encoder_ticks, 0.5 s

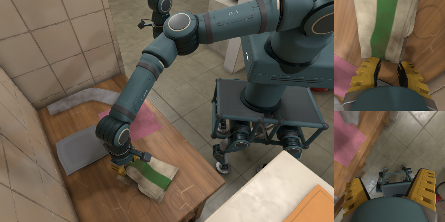R joints -23 57 -4 101 -29 33 46, 518 20 757, 0 0 -100, 0 -100 0, 87. L joints 4 99 -89 66 91 67 91, 566 492 615, 1 -1 -100, 35 94 0, 37. Torso joints 19. Camera 367 764 1231, 12 -64 -76, -99 -16 -3
1782,2693,1998,3198,1723,2422,2575,87,2093,3172,1030,2797,3085,2814,3081,37,19

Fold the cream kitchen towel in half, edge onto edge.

1783,2694,1998,3197,1722,2422,2575,87,2135,3205,1025,2712,3089,2794,3134,17,20
